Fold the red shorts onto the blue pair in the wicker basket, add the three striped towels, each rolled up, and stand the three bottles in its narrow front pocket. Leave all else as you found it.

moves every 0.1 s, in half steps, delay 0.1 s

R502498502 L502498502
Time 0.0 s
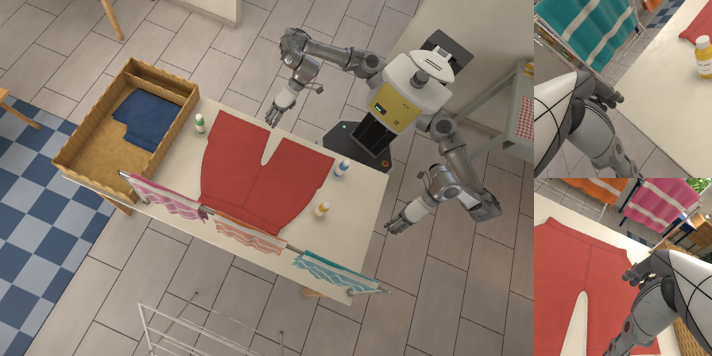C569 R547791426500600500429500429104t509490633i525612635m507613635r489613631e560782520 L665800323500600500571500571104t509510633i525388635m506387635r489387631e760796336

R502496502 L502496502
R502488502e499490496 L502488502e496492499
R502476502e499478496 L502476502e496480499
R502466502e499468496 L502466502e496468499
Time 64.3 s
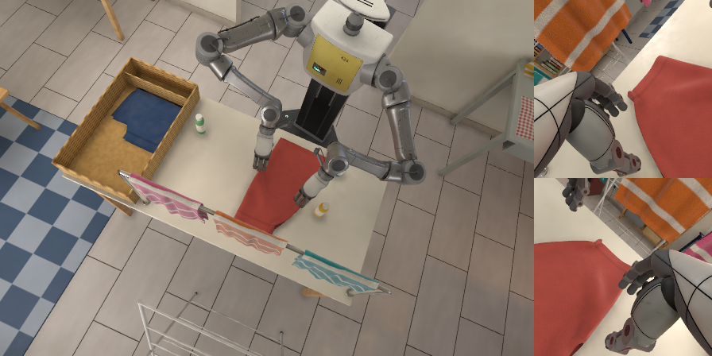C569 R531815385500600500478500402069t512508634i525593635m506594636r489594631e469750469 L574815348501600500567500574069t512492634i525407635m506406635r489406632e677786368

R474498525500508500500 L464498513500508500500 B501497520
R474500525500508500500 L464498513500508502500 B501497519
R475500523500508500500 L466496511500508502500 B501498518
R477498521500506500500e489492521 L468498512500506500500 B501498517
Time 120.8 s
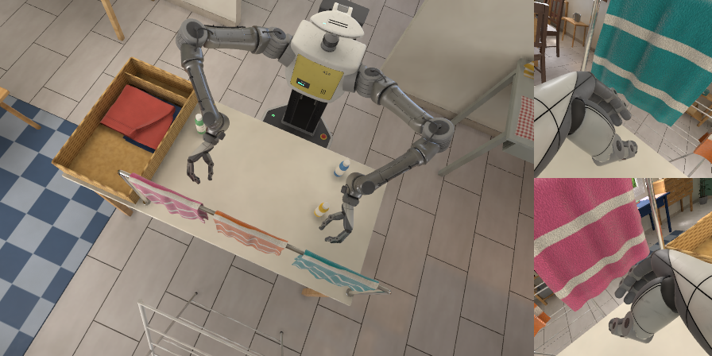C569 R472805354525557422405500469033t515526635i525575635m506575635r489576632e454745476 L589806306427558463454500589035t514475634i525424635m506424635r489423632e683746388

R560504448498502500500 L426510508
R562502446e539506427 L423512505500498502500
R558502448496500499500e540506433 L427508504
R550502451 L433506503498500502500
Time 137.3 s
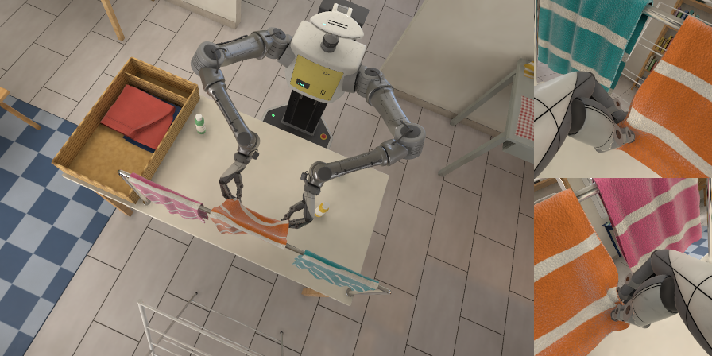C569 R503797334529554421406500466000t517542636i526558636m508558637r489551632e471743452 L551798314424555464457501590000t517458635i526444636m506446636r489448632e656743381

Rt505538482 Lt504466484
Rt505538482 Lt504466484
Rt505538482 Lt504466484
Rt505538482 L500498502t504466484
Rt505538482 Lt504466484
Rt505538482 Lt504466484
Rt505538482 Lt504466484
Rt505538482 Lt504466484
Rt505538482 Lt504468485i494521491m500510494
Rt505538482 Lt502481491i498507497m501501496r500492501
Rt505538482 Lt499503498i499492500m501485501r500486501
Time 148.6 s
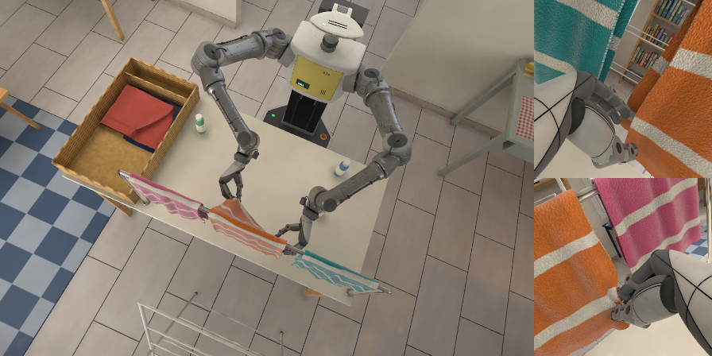C569 R503797334529554421406500466000t517542636i526558636m508558637r489551632e471743452 L546807296420554475469499595038t514476634i524422635m506422635r489422631e648752377

Rt505538482 L485498508
Rt505538482 L485498508
Rt505538482 L482498510
Rt505538482 L482498512
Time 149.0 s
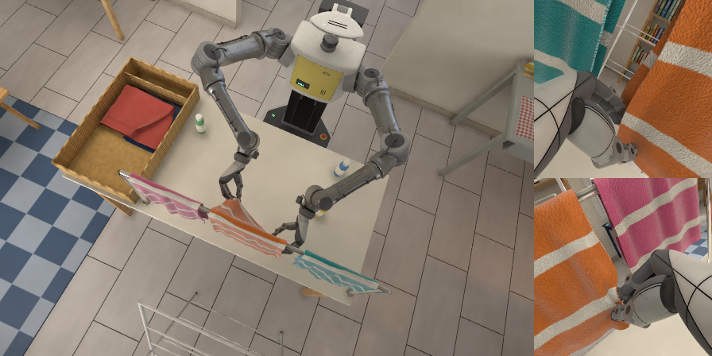C569 R502797334529554421406500466000t517542636i526558636m508558637r489551632e471743452 L543807297420554474469499595038t514476634i524422635m506422635r489422631e645752377

Rt505538482 L484498510
Rt505538482 L491498507
Rt505538482 L495498503
Rt505538482
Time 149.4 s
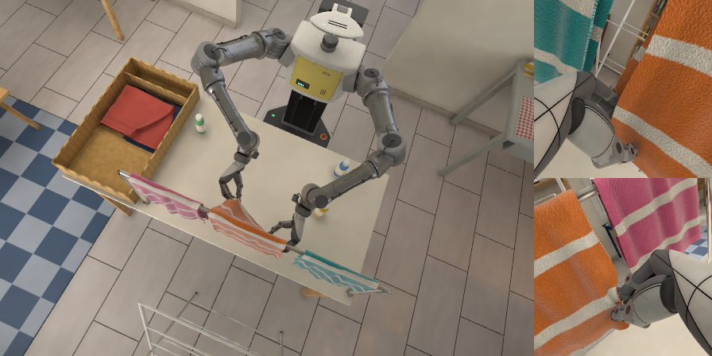C569 R502797334529554421406500466000t517542636i526558636m508558637r489551632e471743452 L540807298420554474469500595038t514476634i524422635m506422635r489422631e643753376

Rt505538482
Rt505538482
Rt505538482
Rt505538482
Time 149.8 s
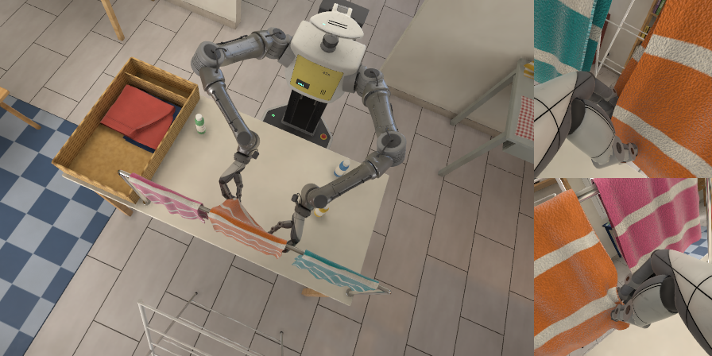C569 R502797334529554421406500466000t517542636i526558636m508558637r489551632e471743452 L540807298420554474469500595038t514476634i524422635m506422635r489422631e643753376

Rt505538482 L501498504
Rt505538482
Rt505538482 L501498504
Rt505538482
Rt505538482
Rt505538482
Rt505538482
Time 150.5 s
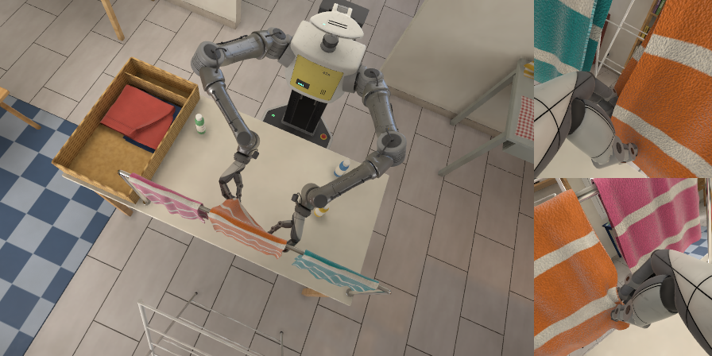C569 R502797334529554421406500466000t517542636i526558636m508558637r489551632e471743452 L540807298420554474469500595038t514476634i524422635m506422635r489422631e643753376

Rt505538482
Rt505538482 Lt501496500i500503500m500504500r500503500
Rt505538482 Lt501495500i500504500m500505500r500504500
Rt505538482 Li500504500m500505500r500504500
Rt505538482 Lt501496500i500504500m500505500r500504500
Rt505538482 Li500504500m500505500r500504500
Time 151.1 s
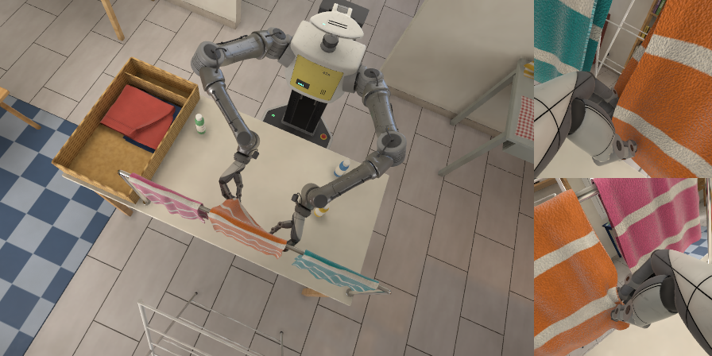C569 R502797334529554421406500466000t517542636i526558636m508558637r489551632e471743452 L540807298420554474469500595028t515471634i524427635m506428635r489426631e643753376

Rt505538482 Lt500497500i500504500m500505500r500504500
Rt505538482 Lt500497500i500504500m500505500r500504500
Rt505538482 Lt500497500i500504500m500505500r500504500
Rt505538482 Lt501497500i500504500m500505500r500504500
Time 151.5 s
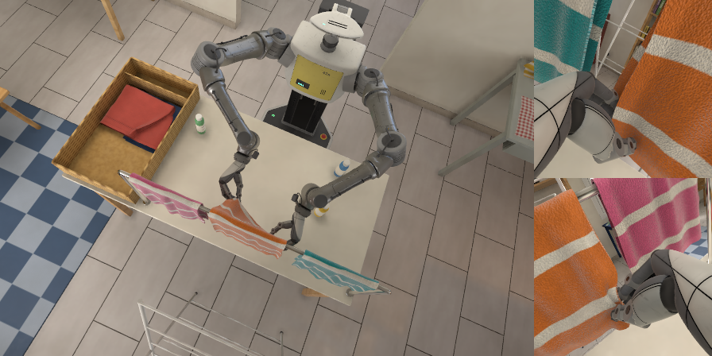C569 R502797334529554421406500466000t517542636i526558636m508558637r489551632e471743452 L540807298420554474469500595018t516468634i524432635m506434636r489432631e643753376

Rt505538482 Lt501497500i500504500m500506500r500504500
Rt505538482 Lt501496500i500504500m500506500r500504500
Rt505538482 Li500504500m500506499r500504500
Rt505538482 Lt501496500i500505500m500506499r500504500
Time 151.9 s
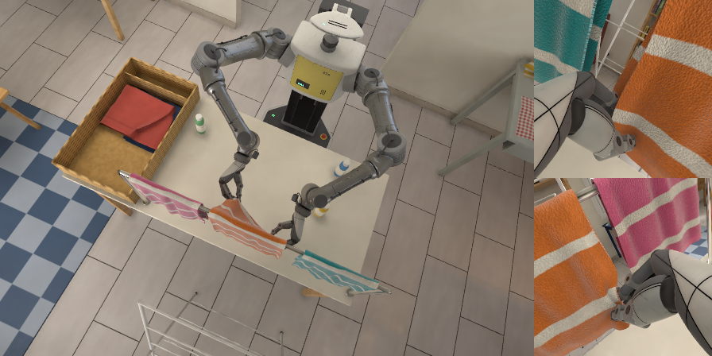C569 R502797334529554421406500466000t517542636i526558636m508558637r489551632e471743452 L540807298420554474469500595008t516464634i524437635m506442635r489437631e643753376

Rt505538482 Lt501496500i500505500m500505500r500504500
Rt505538482 Li500505500m500504500r500505500
Rt505538482 Lt501496500i500505500m500504500r500505500
Rt505538482 Lt501494500i500506500r500505500
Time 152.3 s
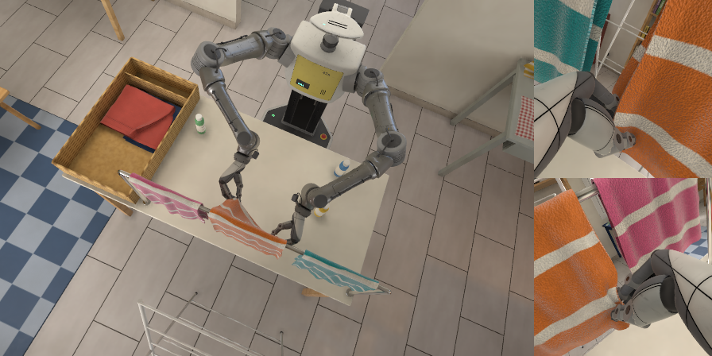C569 R502797334529554421406500466000t517542636i526558636m508558637r489551632e471743452 L540807298420554474469500595003t516463635i525442636m507446636r489442631e643753376

Rt505538482 Li500506499r500505500
Rt505538482 Lt501491498i499505498m500504498r500505500
Rt505538482 Lt503478492i497512495m499509495
Rt505538482 Lt504467485i496518492m499513493
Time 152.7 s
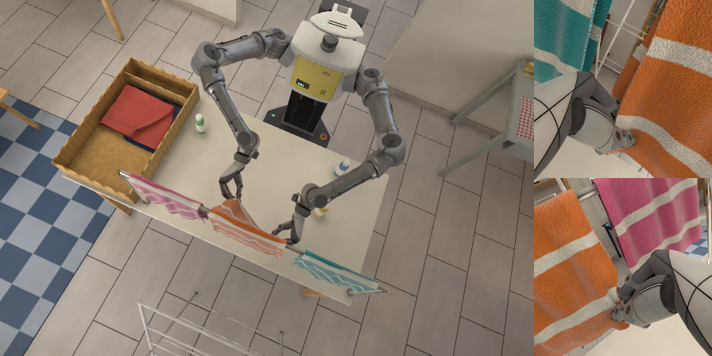C569 R502797334529554421406500466000t517542636i526558636m508558637r489551632e471743452 L540807298420554474469500595001t516462635i525444636m507445637r489448631e643753376

Rt505538482 Lt505463483i495520491m498514493
Rt505538482 Lt505464483
Rt505538482 Lt504465483
Rt505538482 Lt504466484
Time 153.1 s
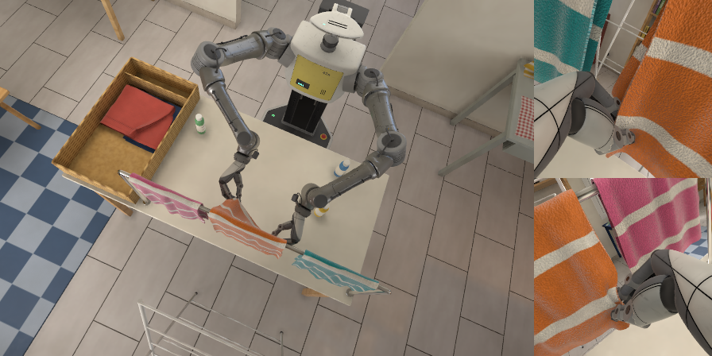C569 R502797334529554421406500466000t517542636i526558636m508558637r489551632e471743452 L540807298420554474469500595000t517459634i527446636m504444638r489449631e643753376

Rt505538482 Lt504467485
Rt505538482 Lt504468485m502514492
Rt505538482 Lt504468485
Rt505538482 Lt504468485
Rt505538482 Lt504468485
Rt505538482 Lt504468485
Rt505538482 L501498504t504468485
R499494504t505538482 L505492511t504468485
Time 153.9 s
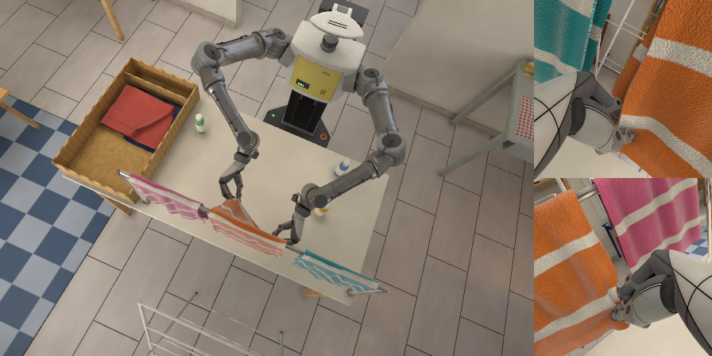C569 R502797334529554421406500466000t517542636i526558636m508558637r489551632e471743452 L540807298420554474469500595000t517457634i527445636m503445638r489449631e643753376

R499488506t505538482 L512482518t504468485
R501480510500498500500t505538482 L518468529t504468485
R502474516500496500500t505538482 L523456540500498500500t504468485
R503470521500496500500t505538482 L524452546t504468485
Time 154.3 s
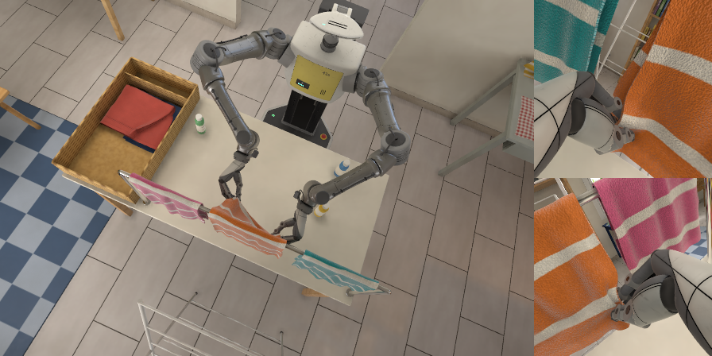C569 R502795335529554421406500465000t517542636i526558636m508558637r489551632e470741455 L542802303420554474469500595000t517457634i527445636m503445637r489449631e649748378

R501470520498496500500t505538482 L521452548500498500500t504468485i493519491e526464516
R501470520498496500500t505538482 L522454546t504469485
R503470523500496500500t505538482 L520454545t504469485
R505468525500496500500t505538482 L521454548500498500500t504469485
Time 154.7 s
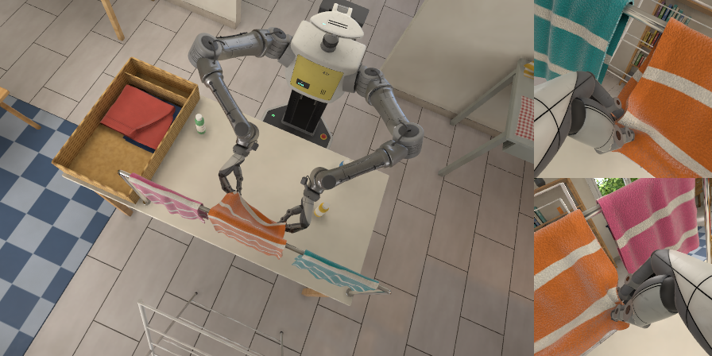C569 R503788339532553422407500463000t517542636i526558636m508558637r489551632e468738460 L547792312420554472467500594000t517457634i525444636m504446637r489449631e657740382

R504468527500496500500t505538482 L521454548t504469485
R502466529500496500500t505538482 L520454547500498500500t504469485
R504466529498496500500t505538482 L520456547t504469485
R504466531498496500500t505538482e494482525 L519456549t504469485
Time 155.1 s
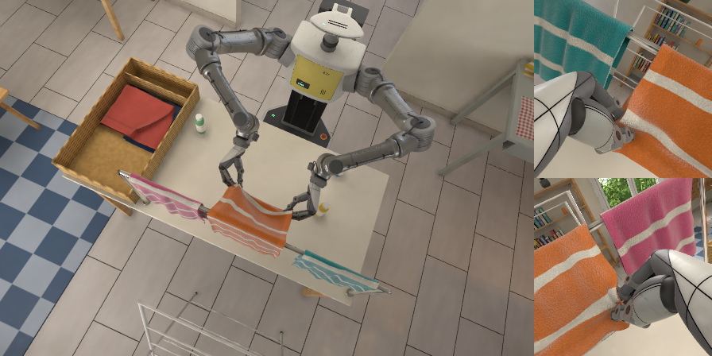C569 R503781345534553422408500460000t517542636i526558636m508557637r489551632e465735466 L552782322420553471466500594000t517457634i525444636m504447637r489449631e664734386

R504464531500496500500t505538482 L520454547500500500500t504469485
R505460535t505538482 L520452547t504469485e523472523
R505456539500498500500t505538482 L517450549t504469485e521472523
R506454543498498500500t505538482 L517450551500502500500t504469485e523476523
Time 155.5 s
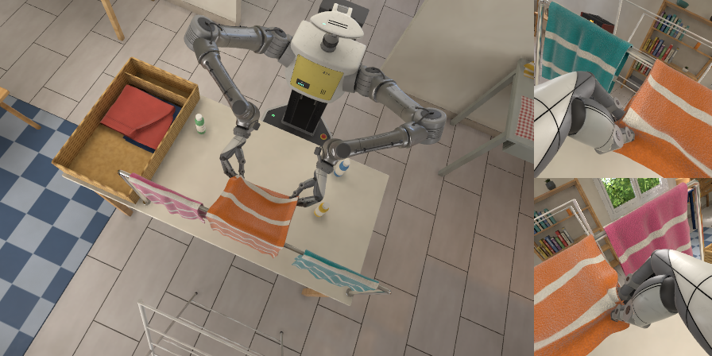C569 R505773352536553423409500458000t517542636i526558636m508557637r489551632e464730473 L556773332420553471466500594000t517457634i525444636m504447637r489449631e670728392

R507452548t505538482 L515450551t504469485
R507450549500498500500t505538482 L515448549500502502500t504469485
R509448552t505538482 L515446551t504469485
R508448556500498500500t505538482 L515448553t504469485
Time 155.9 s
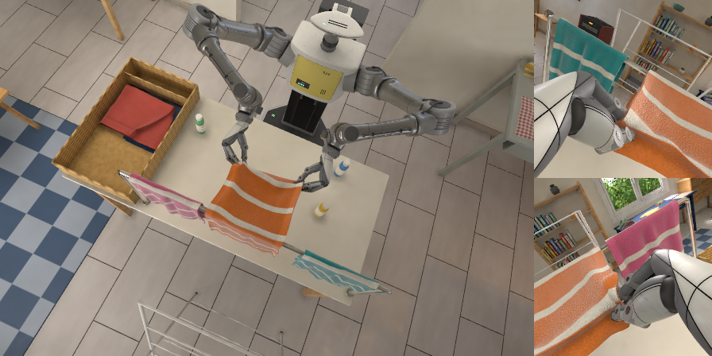C569 R506763361537552423410500457000t517542636i526558636m508557637r489551632e462726482 L559762343419552472467500594000t517457634i525444636m504447637r489449631e675723397

R508446558t505538482 L513448552500502500500t504469485
R510448558498498500500t505538482 L513450552t504469485
R512450558t505538482e495486546 L513452552500502500500t504469485e515480524
R512452560t505538482e497486548 L511454552t504469485e515480524
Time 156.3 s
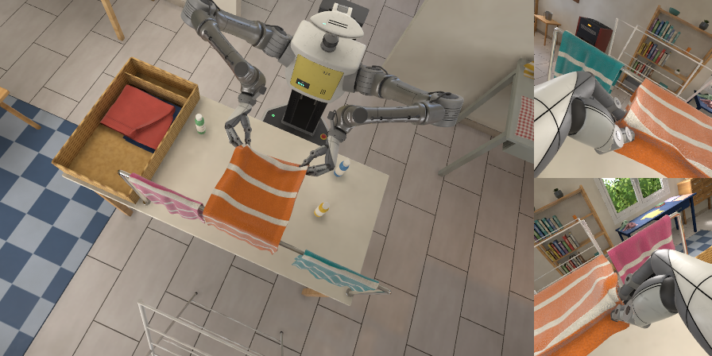C569 R509752374538551423410500456000t517542636i526558636m508557637r489551632e461723493 L561751355419552472468500595000t517457634i525444636m504447637r489449631e679719403

R512456560500498500500t505538482e495492546 L513458552500502502500t504469485e513484522
R512460560t505538482 L513460552t504469485
R512462560500498500500t505538482 L513464552500502500500t504469485
R512468558t505538482 L513470552500502500500t504469485
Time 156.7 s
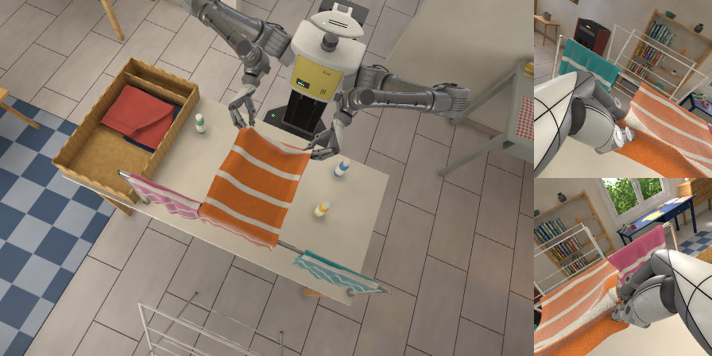C569 R512743386539551423411500455000t517542636i526558636m508557637r489551632e460721503 L563742366418551473469500595000t517457634i525444636m504447637r489449631e682715408

R512472556498498500500t505538482 L513474552t504469485
R512480556t505538482 L515480553t504469485
R512484556t505538482 L515484553t504469485
R512486554t505538482 L515486553500502500500t504469485e511488520
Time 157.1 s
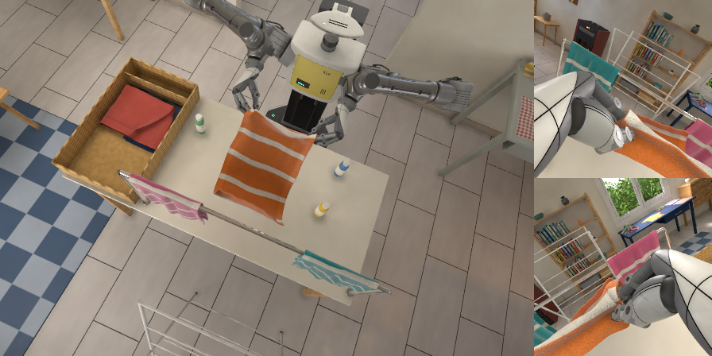C569 R515738399540550423411500454000t517542636i526558636m508557637r489551632e459722512 L566738378418550474470500595000t517457634i525444636m504447637r489449631e685713412

R514486555t505538482 L517488553t504469485e511488522
R514486555t505538482 L517488553t504469485
R514488555t505538482e501502535 L516488555t504469485
R512490554t505538482 L514488555t504469485
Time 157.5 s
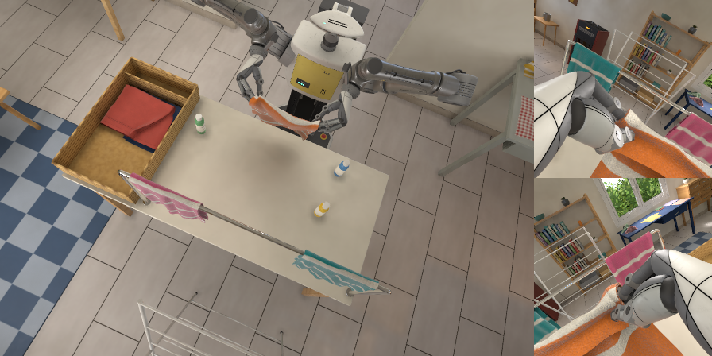C569 R518735410540550423411500454000t517542636i526558636m508557637r489551632e459723519 L569735389417550474470500595000t517457634i525444636m504447637r489449631e687711416

R514490555t505538482 L517490553t504469485
R514492555t505538482 L517490553t504469485
R514492555t505538482 L516492555t504469485
R514492555t505538482 L516494555t504469485e505486523
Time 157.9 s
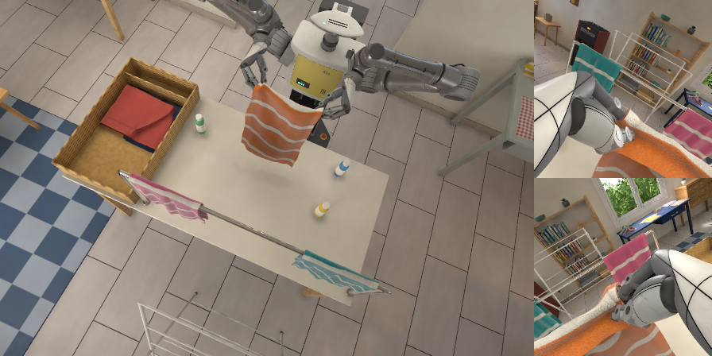C569 R521734422540550423411500454000t517542636i526558636m508557637r489551632e458725526 L572733401417550474470500595000t517457634i525444636m504447637r489449631e688709420

R516494555t505538482 L516496555t504469485e505486525
R513496548t505538482 L516496547t504469485
R511496536t505538482 L513496536t504469485
R507498521t505538482 L507498519t504469485
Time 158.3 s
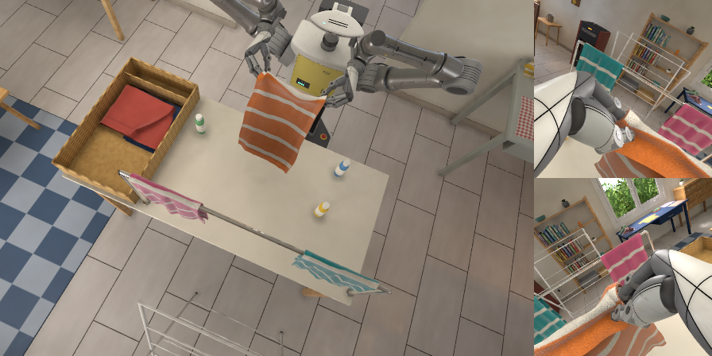C569 R524733433540550423411500454000t517542636i526558636m508557637r489551632e458726530 L575733412417550474470500595000t517457634i525444636m504447637r489449631e689706425

Rt505538482 L505498507t504469485
Rt505538482 Lt504469485
Rt505538482 Lt504469485
Rt505538482 L502498502t504469485
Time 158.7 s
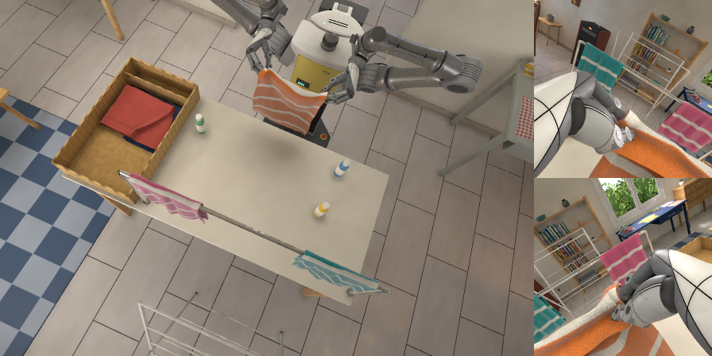C569 R524733434540550423411500454000t517542636i526558636m508557637r489551632e458726531 L575733413418550474470500596000t517457634i525444636m504447637r489449631e690706425

Rt505538482 Lt504469485
Rt505538482 Lt504469485
Rt505538482 Lt504469485
Rt505538482 Lt504469485
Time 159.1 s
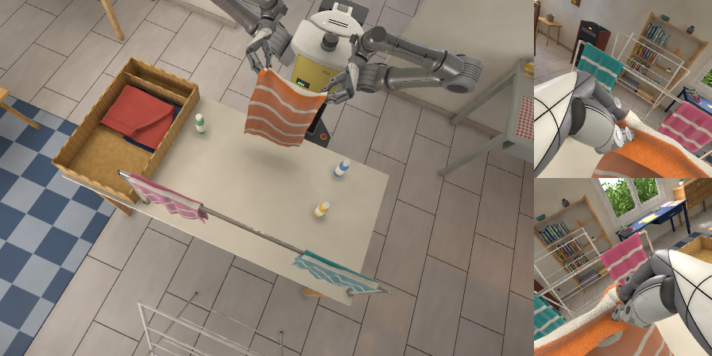C569 R524733434540550423411500454000t517542636i526558636m508557637r489551632e458726531 L575733413418550474470500596000t517457634i525444636m504447637r489449631e689706425

Rt505538482 Lt504469485
Rt505538482 Lt504469485
Rt505538482 Lt504469485
Rt505538482 Lt504469485
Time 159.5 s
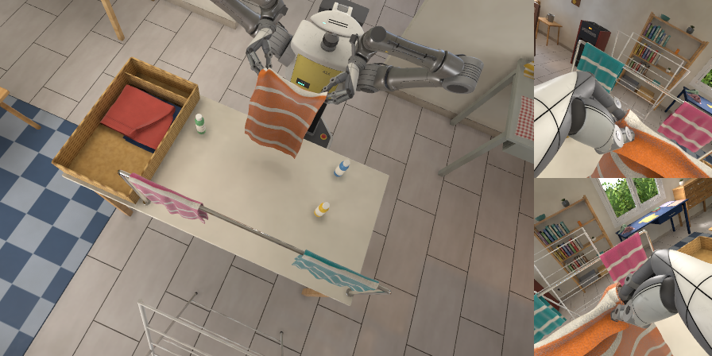C569 R524733434540550423411500454000t517542636i526558636m508557637r489551632e458726531 L575733413418550474470500596000t517457634i525444636m504447637r489449631e689706425

Rt505538482 Lt504469485
Rt505538482 Lt504469485
Rt505538482 Lt504469485
Rt505538482 Lt504469485
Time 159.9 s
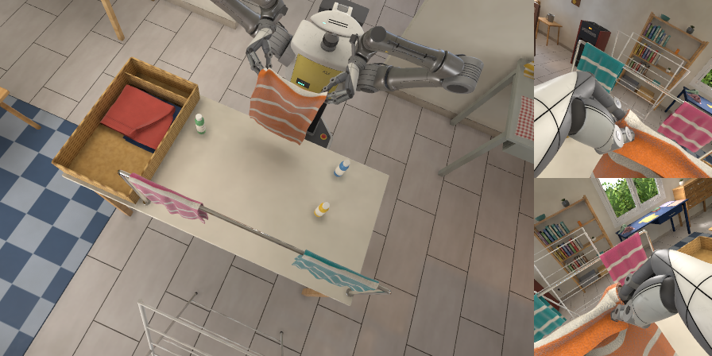C569 R524733434540550423411500454000t517542636i526558636m508557637r489551632e458726531 L575733413418550474470500596000t517457634i525444636m504447637r489449631e689706425

Rt505538482 Lt504469485
Rt505538482 Lt504469485
Rt505538482 Lt504469485
Rt505538482 Lt504469485
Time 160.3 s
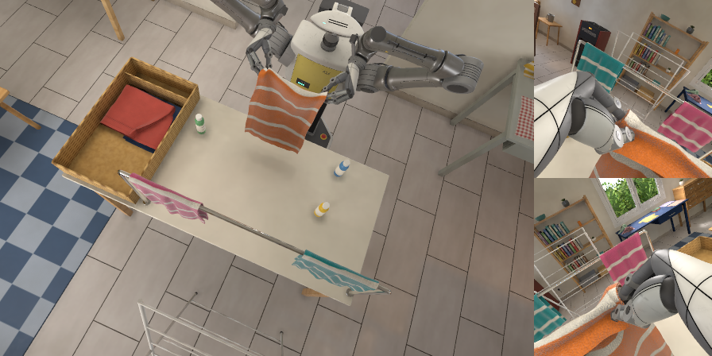C569 R524733434540550423411500454000t517542636i526558636m508557637r489551632e458726531 L575733413418550474470500596000t517457634i525444636m504447637r489449631e689706425

Rt505538482 Lt504469485
Rt505538482 Lt504469485
Rt505538482 Lt504469485
Rt505538482 Lt504469485
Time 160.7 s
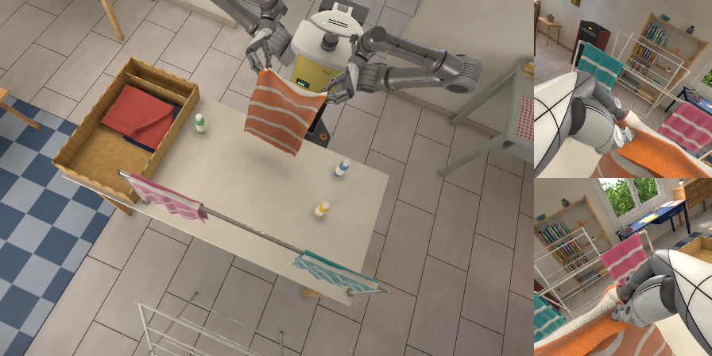C569 R524733434540550423411500454000t517542636i526558636m508557637r489551632e458726531 L575733413418550474470500596000t517457634i525444636m504447637r489449631e689706425

Rt505538482 Lt504469485
Rt505538482 Lt504469485
Rt505538482 Lt504469485
Rt505538482 Lt504469485
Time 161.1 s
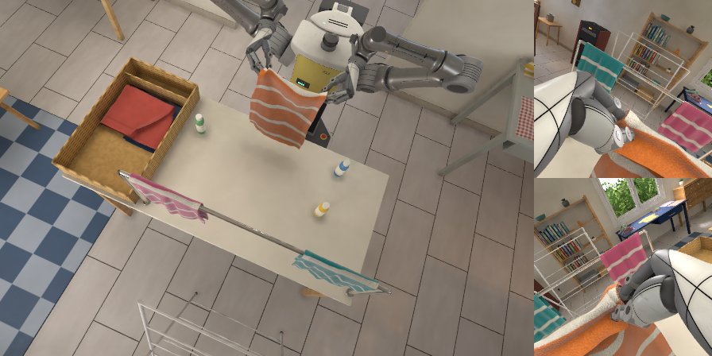C569 R524733434540550423411500454000t517542636i526558636m508557637r489551632e458726531 L575733413418550474470500596000t517457634i525444636m504447637r489449631e689706425

Rt505538482 Lt504469485
Rt505538482 Lt504469485
Rt505538482 Lt504469485
Rt505538482 Lt504469485
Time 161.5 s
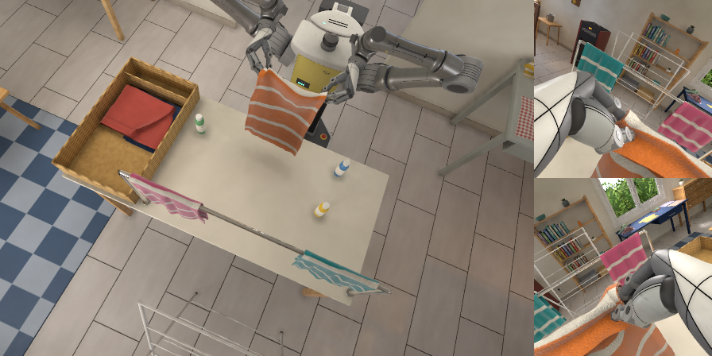C569 R524733434540550423411500454000t517542636i526558636m508557637r489551632e458726531 L575733413418550474470500596000t517457634i525444636m504447637r489449631e689706425

Rt505538482 Lt504469485
Rt505538482 Lt504469485
Rt505538482 Lt504469485
Rt505538482 Lt504469485
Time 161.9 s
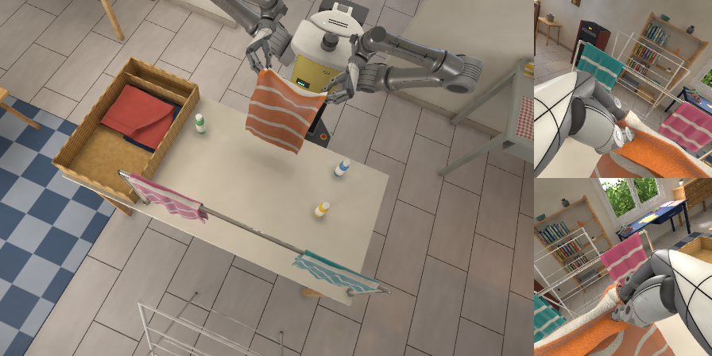C569 R524733434540550423411500454000t517542636i526558636m508557637r489551632e458726531 L575733413418550474470500596000t517457634i525444636m504447637r489449631e689706425

Rt505538482 Lt504469485
Rt505538482 Lt504469485
Rt505538482 Lt504469485
Rt505538482 Lt504469485
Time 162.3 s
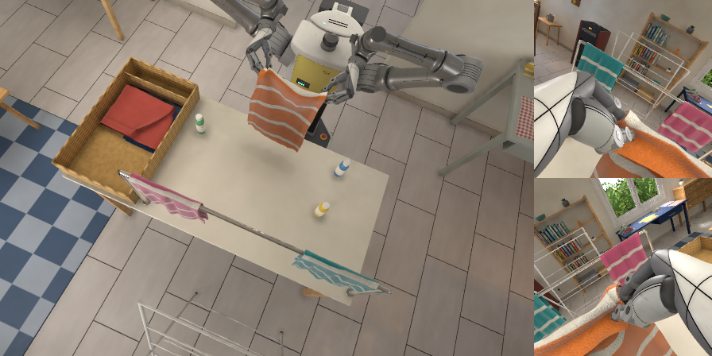C569 R524733434540550423411500454000t517542636i526558636m508557637r489551632e458726531 L575733413418550474470500596000t517457634i525444636m504447637r489449631e689706425

Rt505538482 Lt504469485
Rt505538482 Lt504469485
Rt505538482 Lt504469485
Rt505538482 Lt504469485
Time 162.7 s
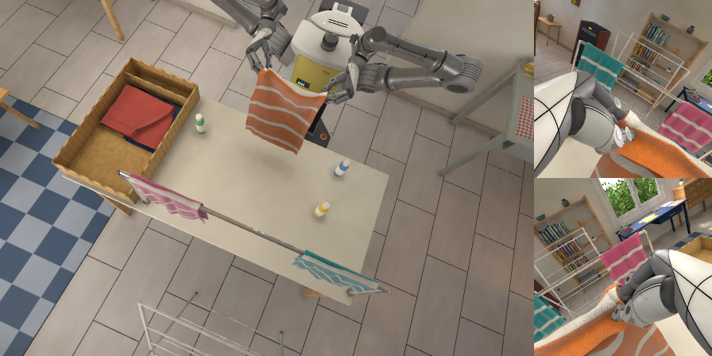C569 R524733434540550423411500454000t517542636i526558636m508557637r489551632e458726531 L575733413418550474470500596000t517457634i525444636m504447637r489449631e689706425

Rt505538482 Lt504469485
Rt505538482 Lt504469485
Rt505538482 Lt504469485
Rt505538482 Lt504469485
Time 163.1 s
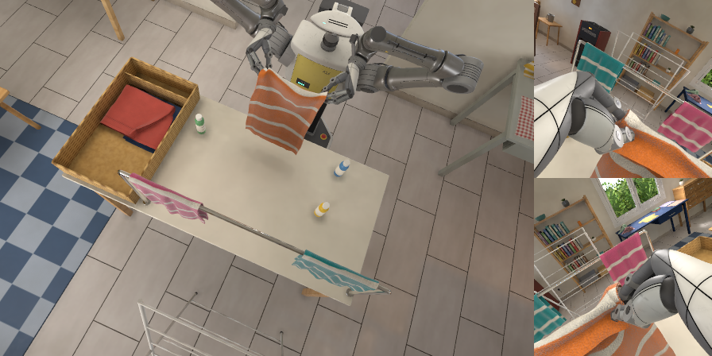C569 R524733434540550423411500454000t517542636i526558636m508557637r489551632e458726531 L575733413418550474470500596000t517457634i525444636m504447637r489449631e689706425

Rt505538482 Lt504469485
Rt505538482 Lt504469485
Rt505538482 Lt504469485
Rt505538482 Lt504469485
